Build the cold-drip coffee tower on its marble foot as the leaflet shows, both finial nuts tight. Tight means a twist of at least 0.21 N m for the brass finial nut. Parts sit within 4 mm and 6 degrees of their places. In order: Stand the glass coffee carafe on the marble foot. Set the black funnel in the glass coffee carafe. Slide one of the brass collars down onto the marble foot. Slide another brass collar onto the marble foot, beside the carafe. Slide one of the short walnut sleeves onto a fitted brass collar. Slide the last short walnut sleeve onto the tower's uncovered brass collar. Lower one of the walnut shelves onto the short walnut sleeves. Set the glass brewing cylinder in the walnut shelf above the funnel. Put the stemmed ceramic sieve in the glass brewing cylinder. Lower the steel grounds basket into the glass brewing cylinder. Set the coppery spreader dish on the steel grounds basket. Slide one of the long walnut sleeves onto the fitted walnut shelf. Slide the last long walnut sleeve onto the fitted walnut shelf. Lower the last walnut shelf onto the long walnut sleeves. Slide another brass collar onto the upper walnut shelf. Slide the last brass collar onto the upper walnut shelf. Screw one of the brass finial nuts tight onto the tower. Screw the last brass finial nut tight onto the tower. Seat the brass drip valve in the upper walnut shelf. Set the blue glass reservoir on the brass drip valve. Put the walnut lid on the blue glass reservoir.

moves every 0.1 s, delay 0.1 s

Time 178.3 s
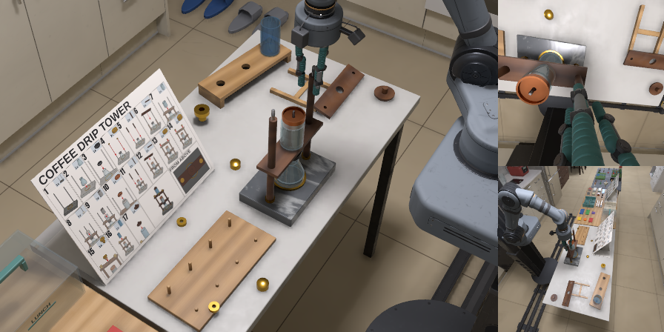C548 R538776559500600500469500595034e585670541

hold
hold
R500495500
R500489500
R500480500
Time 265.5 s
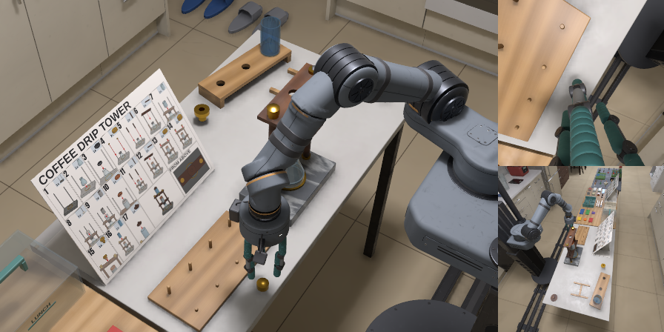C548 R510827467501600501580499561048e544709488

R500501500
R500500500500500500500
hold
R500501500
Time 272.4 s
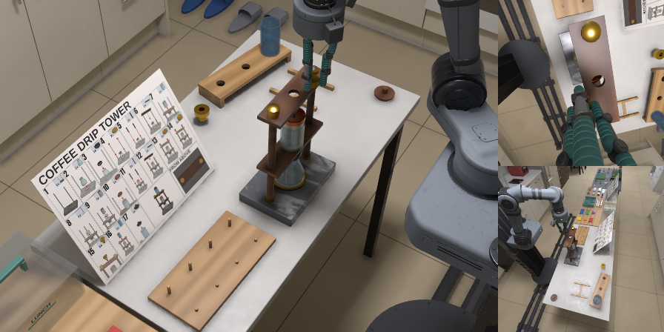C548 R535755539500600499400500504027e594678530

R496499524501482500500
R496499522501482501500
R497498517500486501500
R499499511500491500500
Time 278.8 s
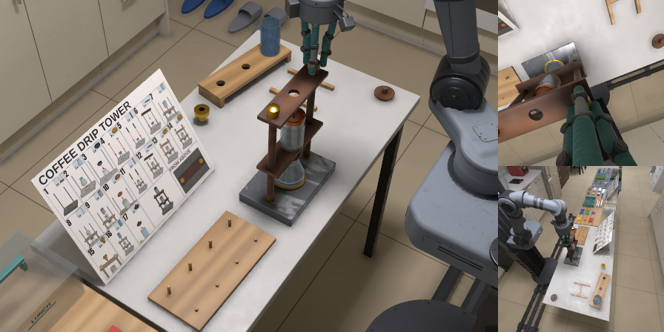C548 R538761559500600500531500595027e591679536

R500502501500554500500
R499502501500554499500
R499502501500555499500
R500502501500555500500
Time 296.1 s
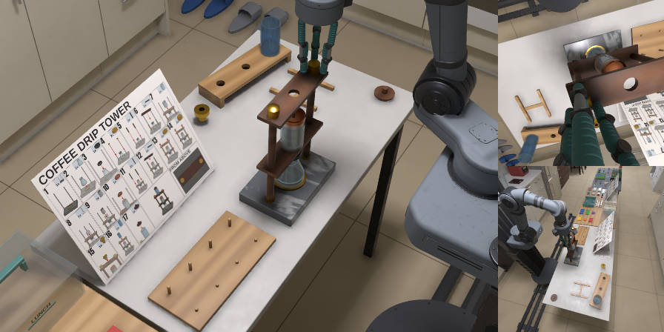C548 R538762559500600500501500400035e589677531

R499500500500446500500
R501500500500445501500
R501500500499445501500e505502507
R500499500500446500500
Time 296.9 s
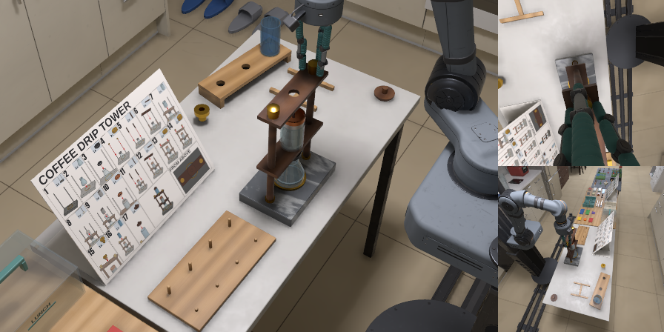C548 R538762559501600500600499509035e591679535

R501500501500445501500
R500500500500446500500
R499500500500446500500
R499500500500446500500
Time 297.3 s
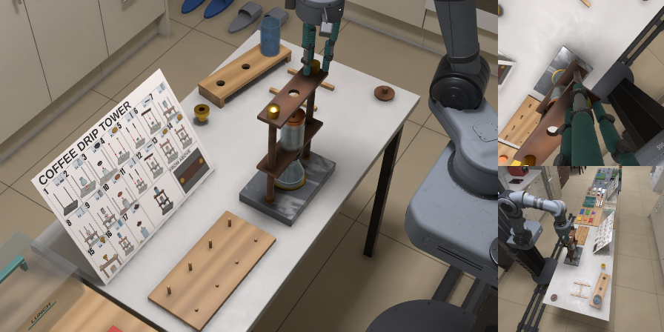C548 R538762559500600500561500580035e592679536

R500500500500446500500
R500500500500445500500
R500500500500445500500
R500500500500446500500
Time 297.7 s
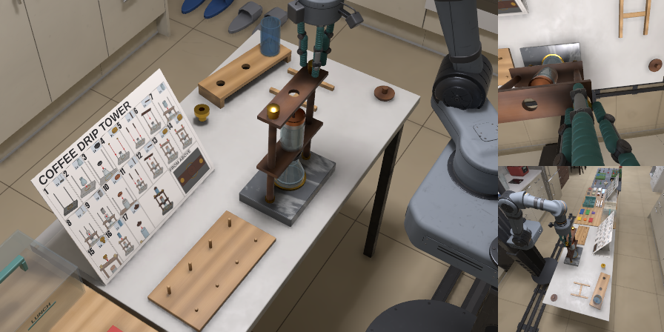C548 R538762559501600500483500598035e592679537

R500500500500446501500
R500500500500445501500
R501500500500445500500
R500500500500446500500
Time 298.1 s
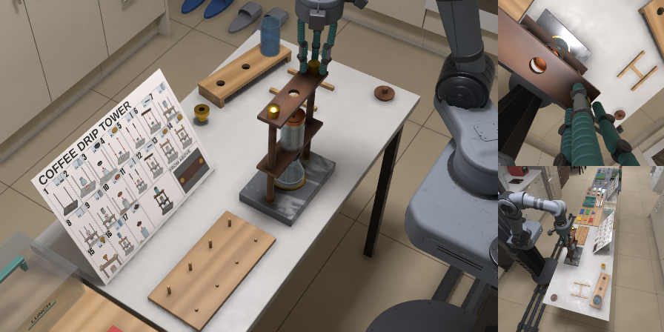C548 R538762559500600500416500554035e592680537

R500500500500448500500
R500500500500457500500
R500500500500469500488
R500501500500483500500
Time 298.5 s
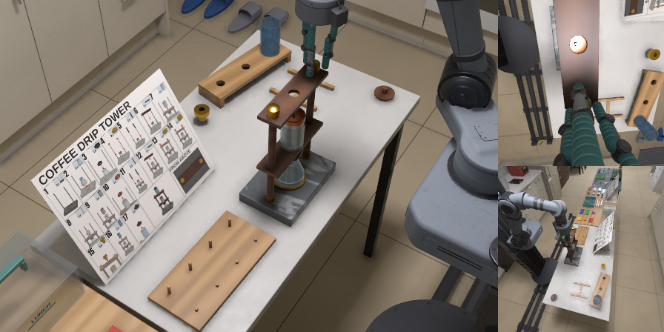C548 R538762559500600500402500482035e592680538

hold
hold
R500500500
hold
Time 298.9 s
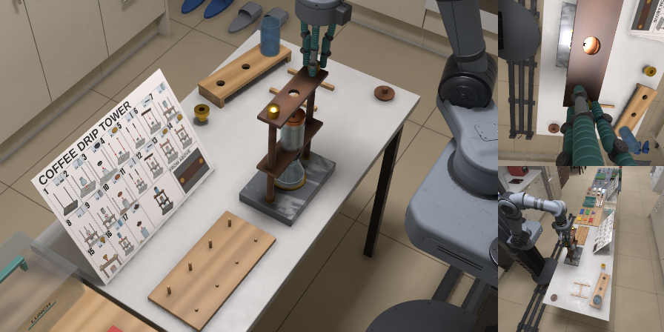C548 R538762559500600500406500467027e592680538

R500500500500500500494
hold
hold
R500500500500522500500
R500500500500545500500e501501502
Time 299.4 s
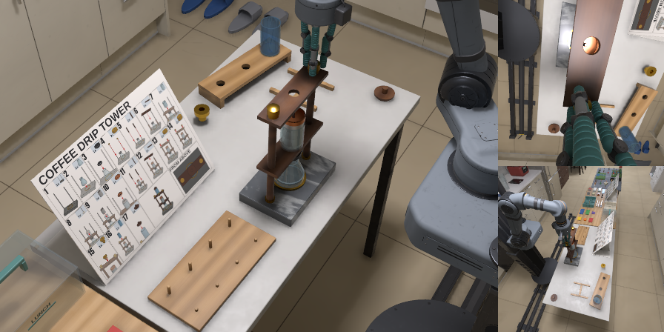C548 R538762559500600500406500467027e592680538

R500500500500552500500
R500500500500552500500
R500500500500553499500
R500500500500553499500
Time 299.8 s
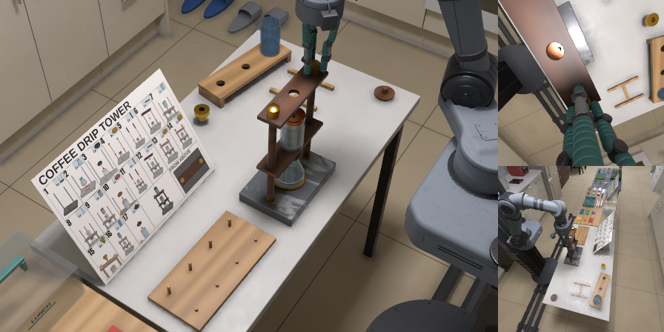C548 R538762559500600500407500538027e593680538

R500500500500552499500
R500500500499552500500
R500500500499553500500
R500500500499553499500
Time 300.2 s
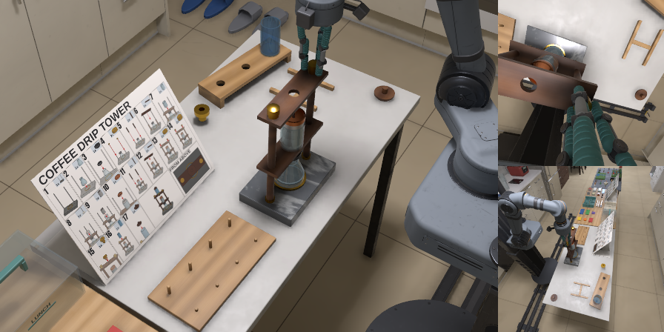C548 R538762559500600500462500593027e592679537

R500500500499553499500
R500500500500552500500
R500500500500552500500
R500500501500553499500e499501501
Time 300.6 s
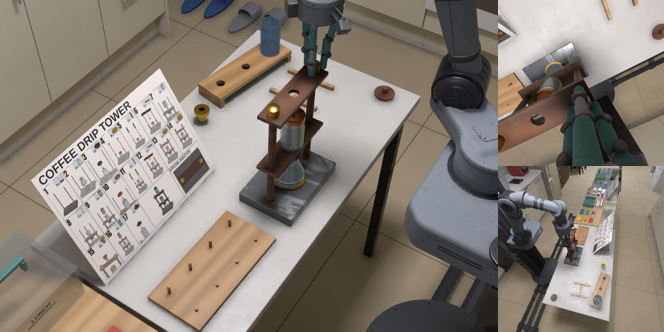C548 R538762559500600500540500592026e592679536

R500500501500553499500
R500500501500552500500
R499500501500552500500
R499500501500553500500
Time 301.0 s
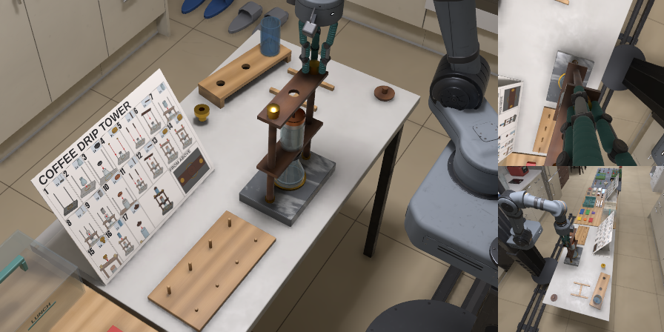C548 R538762559501600500590500544026e591679536

R499500501500553500500
R500500501500552500500
R500499501500552499500
R499499501500553499500
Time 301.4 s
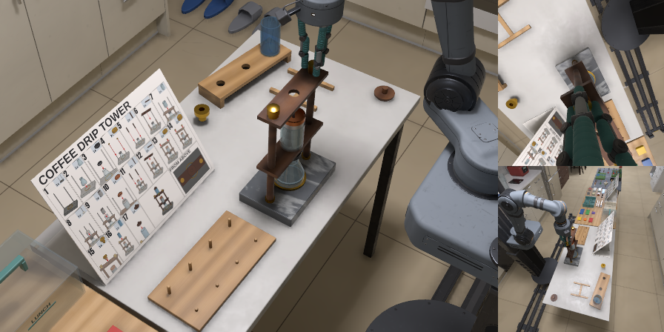C548 R538762559500600500591500458026e591678534

R499499501500553500500
R499499501500552500500e499500498
R499499501500552499500
R499499501500552499500
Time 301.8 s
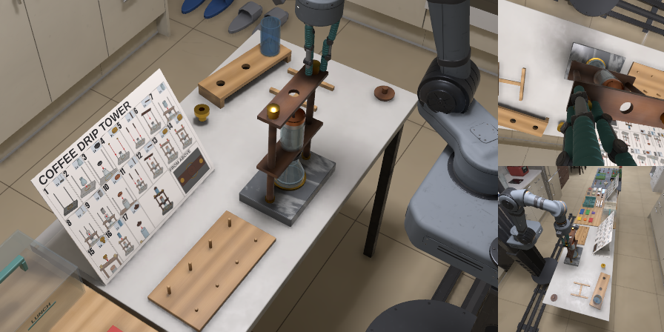C548 R538763559500600499533499406027e590678533

R499499501500553499500
R499499501500549500510
R499499501500530500508
R499500500500510499500
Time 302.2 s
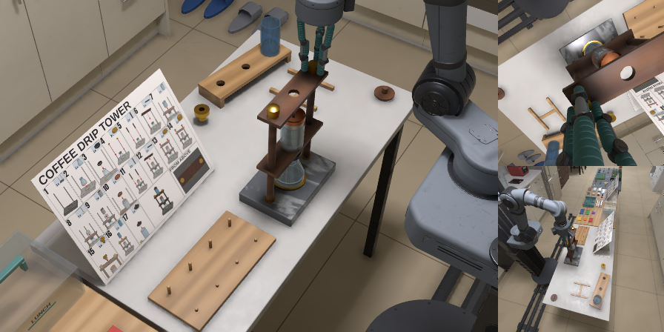C548 R538762559500600499458499409028e589677531

R500501499
R500500499500500500500
hold
hold
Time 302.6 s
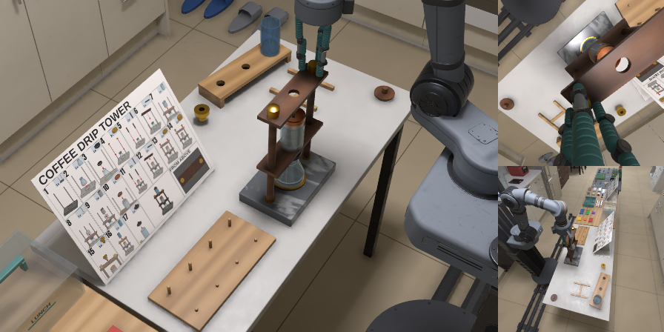C548 R538762559500600499449500414035e588677530

hold
R500500500500477500500
R501500500500454500500
R501500500500446500500
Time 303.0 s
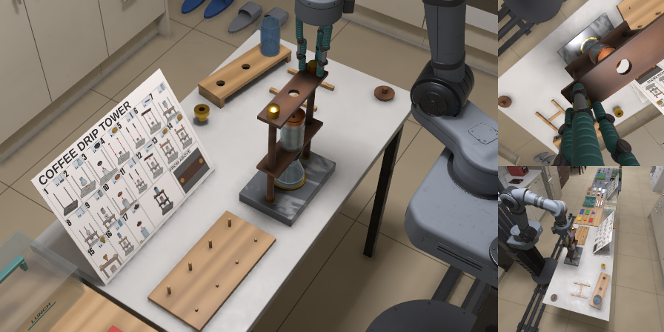C548 R538762559500600499461499408035e588677531

R500500501500446501500e504501508
R499500500500446501500
R500500500500446501500
R500500500500446501500
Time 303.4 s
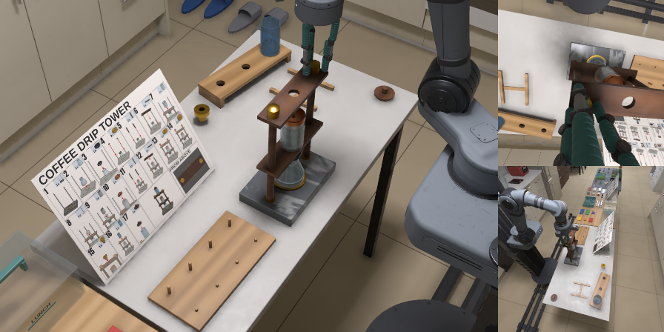C548 R538762559501600499541499409035e590678533

R500500500500446500500
R500500500500446500500
R500500500500446501500
R500500500500446501500
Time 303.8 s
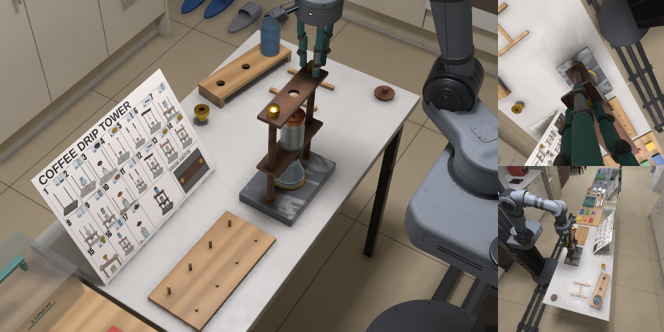C548 R538762559501600500595499468035e590678534

R500500500500446500500
R500500500500446500500
R500500500499446500500
R500500500499446500500
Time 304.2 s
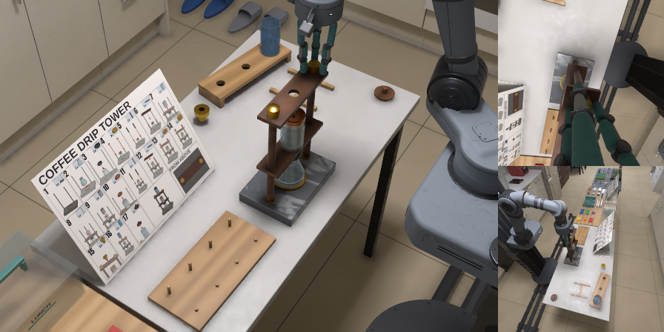C548 R538762559500600500588500547035e591679535

R500500500500446500500
R500500500500446501500
R500500500500446501500
R500500500500446500500
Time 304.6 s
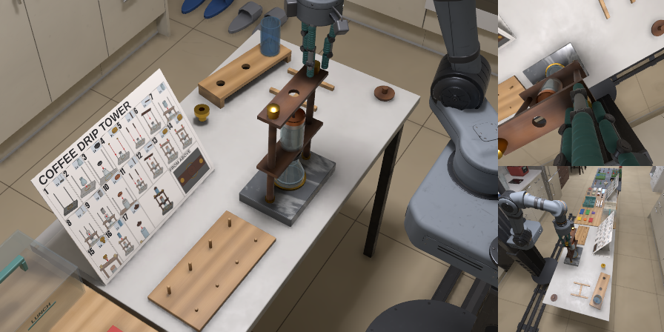C548 R538762559500600500525500597035e592679536

R500500500500446500500
R500500500500445500500
R500500500500447500500
R500500500500457500500
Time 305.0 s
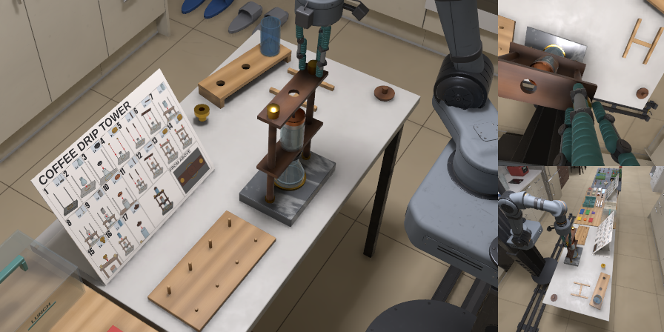C548 R538762559500600500446501584035e592679537

R500500500500470500488
R500500500500484500500
R500501500
hold
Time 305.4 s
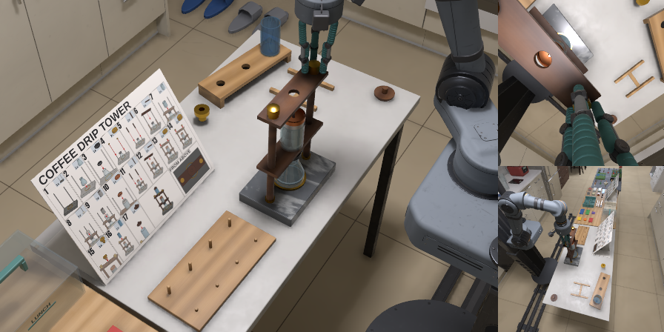C548 R538762559501600500413501550028e592680537

hold
R500501500500522500493e502502502
R500501500500543500504
R500501500500551500500
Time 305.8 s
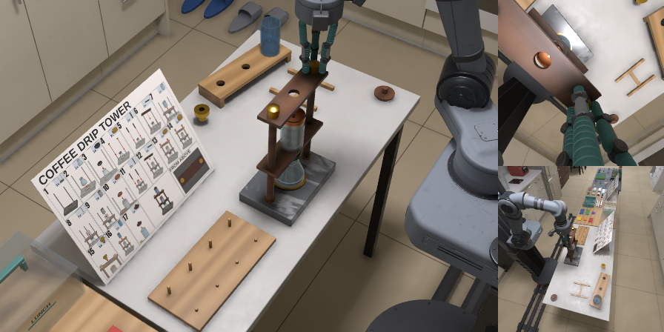C548 R538762559501600500420501560026e592680538

R500501500500551500500
R500501500500551500500
R500501500500551500500
R500501500500551499500
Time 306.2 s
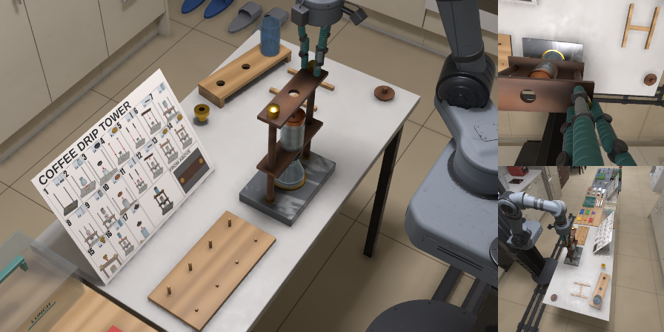C548 R538762559500600500484500599026e592680537

R500501500500551499500
R500501500500551500500
R500501500500551500500
R500501501500551500500
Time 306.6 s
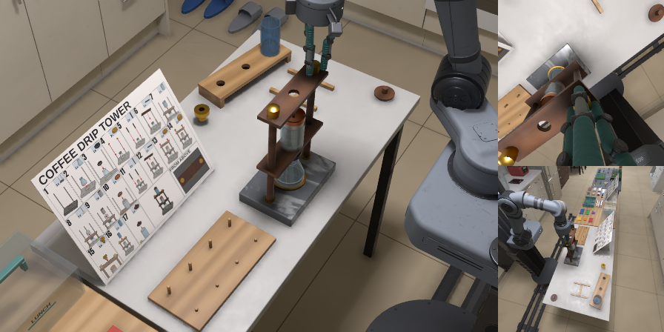C548 R538762559500600500558500582026e592679536

R500501501499551500500
R500500501499551500500e499500501
R500500501500551499500
R500500501500551499500
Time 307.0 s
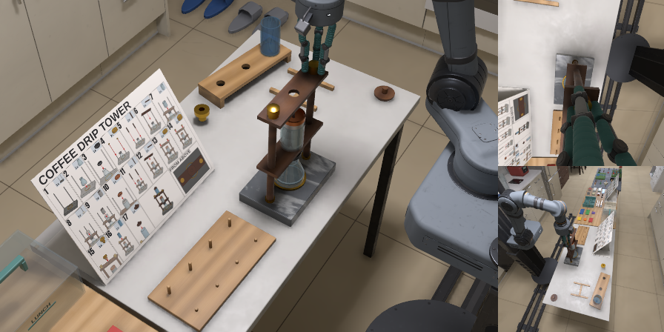C548 R538763559500600500598500518026e591679535

R499500501500551499500
R499500501500551500500
R499500501500551500500
R499500501500551499500
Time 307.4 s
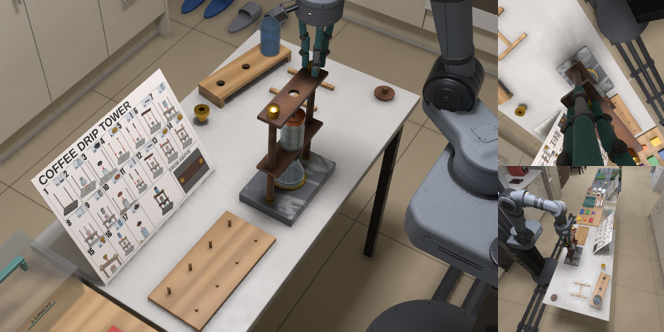C548 R538763559500600499583499445026e590678534

R499500501500550499500e499500499
R499500501500542500500
R499500501500530500500
R499500501500517500500
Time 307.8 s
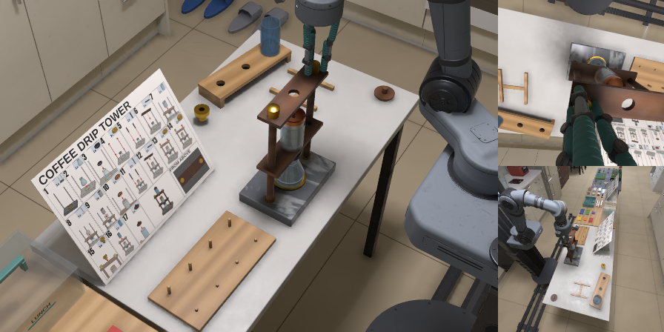C548 R538763559500600500528499404027e590678533

R499500501500507500500
hold
hold
R499500501500511500500
